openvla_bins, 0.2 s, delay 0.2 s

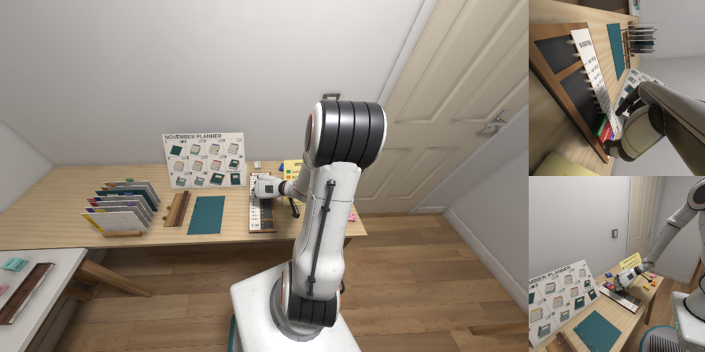R 2 69 926, -3 -4 100, -100 4 -3, 42, tips 21 23 177, 21 109 178, 9 64 91, -14 60 81, -32 59 74. Base. Camera 782, 0 -69 -73

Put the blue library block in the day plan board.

130 98 131 110 151 167 114 128 128 128 128 128 128 127 127 132 128 128 130 128 128 131 128 128 128
